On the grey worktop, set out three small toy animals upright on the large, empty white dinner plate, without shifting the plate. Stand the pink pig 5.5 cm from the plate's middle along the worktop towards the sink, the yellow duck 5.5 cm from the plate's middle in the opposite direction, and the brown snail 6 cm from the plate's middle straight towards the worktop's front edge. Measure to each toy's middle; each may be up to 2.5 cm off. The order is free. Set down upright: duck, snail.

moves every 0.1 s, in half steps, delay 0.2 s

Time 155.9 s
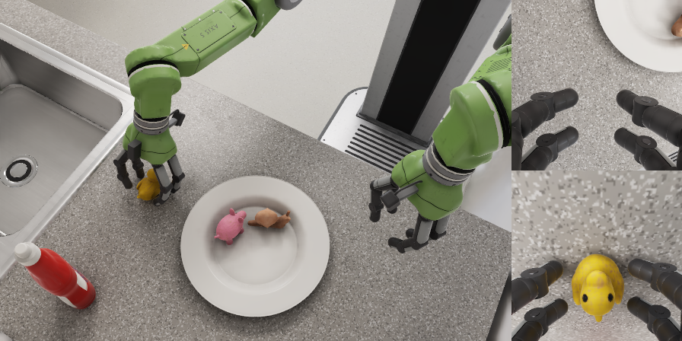C561 R448703351481593468586499448052t519466646i518534647m482534647r482466646e512644429 L553667316482598489452501587030t519523646i518477647m482477647r482524647e609632381

Rt500505500i500495500m500495500r500505500
Rt500505500i500495500m500495500r500505500
Rt500505500i500495500m500495500r500505500
Rt500505500i500495500m500495500r500505500
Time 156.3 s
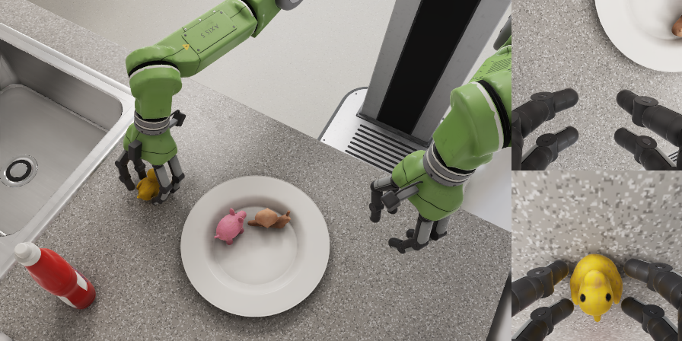C561 R448703350481593468586499448044t519471646i518530647m482528647r482472646e512644429 L553667316482598489452501587030t519523646i518477647m482477647r482524647e609632381

Rt500505500i500495500m500495500r500505500
Rt500505500i500495500m500499500r500501500
Rt500499500i500498500r500499500
Rt500504498i500494498m500494498r500505498
